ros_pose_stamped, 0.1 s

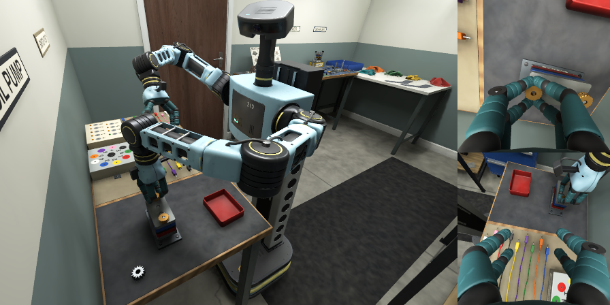R 407 -112 210, -1 58 -82, 97 19 12, 69, tips 19 -43 131, 19 43 131, -19 43 131, -19 -43 131. L 508 89 84, 0 0 -100, -23 97 0, 0, tips 19 5 130, 19 -6 130, -19 -6 130, -19 5 130. Base. Camera 570 584 546, -45 -71 -54, -86 51 5
right_pose: {position: {x: 0.4066, y: -0.1117, z: 0.2098}, orientation: {x: -0.593, y: -0.746, z: -0.235, w: 0.192}}
right_gripper: {position: 0.0692}
right_thumb: {thumb_x: 0.0186, thumb_y: -0.0426, thumb_z: 0.1312}
right_index: {index_x: 0.0186, index_y: 0.0427, index_z: 0.1315}
right_middle: {middle_x: -0.0186, middle_y: 0.0427, middle_z: 0.1315}
right_ring: {ring_x: -0.0186, ring_y: -0.0427, ring_z: 0.1315}
left_pose: {position: {x: 0.5077, y: 0.0890, z: 0.0841}, orientation: {x: 0.114, y: -0.993, z: -0.001, w: 0.001}}
left_gripper: {position: 0.0000}
left_thumb: {thumb_x: 0.0192, thumb_y: 0.0051, thumb_z: 0.1299}
left_index: {index_x: 0.0186, index_y: -0.0055, index_z: 0.1300}
left_middle: {middle_x: -0.0186, middle_y: -0.0063, middle_z: 0.1298}
left_ring: {ring_x: -0.0186, ring_y: 0.0045, ring_z: 0.1297}
base: {forward: 0.0000, left: 0.0000, turn_left: 0.000}

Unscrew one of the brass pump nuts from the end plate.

right_pose: {position: {x: 0.4065, y: -0.1117, z: 0.2098}, orientation: {x: -0.593, y: -0.746, z: -0.235, w: 0.191}}
right_gripper: {position: 0.0696}
right_thumb: {thumb_x: 0.0186, thumb_y: -0.0429, thumb_z: 0.1312}
right_index: {index_x: 0.0186, index_y: 0.0431, index_z: 0.1315}
right_middle: {middle_x: -0.0186, middle_y: 0.0431, middle_z: 0.1315}
right_ring: {ring_x: -0.0186, ring_y: -0.0431, ring_z: 0.1315}
left_pose: {position: {x: 0.5078, y: 0.0893, z: 0.0846}, orientation: {x: 0.136, y: -0.991, z: -0.001, w: 0.001}}
left_thumb: {thumb_x: 0.0182, thumb_y: -0.0039, thumb_z: 0.1259}
left_index: {index_x: 0.0186, index_y: 0.0095, index_z: 0.1230}
left_middle: {middle_x: -0.0186, middle_y: 0.0067, middle_z: 0.1228}
left_ring: {ring_x: -0.0186, ring_y: -0.0085, ring_z: 0.1227}
base: {forward: -0.0001, left: 0.0000, turn_left: 0.000}
